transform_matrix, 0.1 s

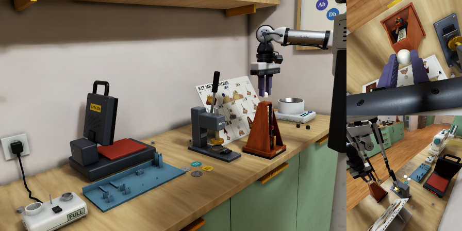R 696 -35 249, 0 1 -100, -22 98 1, 22. Camera -248 562 446, 95 -22 -24, -24 -97 -7
matrix: -0.976 -0.217 -0.003 0.696 -0.217 0.976 0.006 -0.035 0.001 0.006 -1.000 0.249; gripper: 0.022

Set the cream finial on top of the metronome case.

matrix: -0.976 -0.218 -0.002 0.696 -0.218 0.976 0.004 -0.034 0.001 0.004 -1.000 0.246; gripper: 0.000
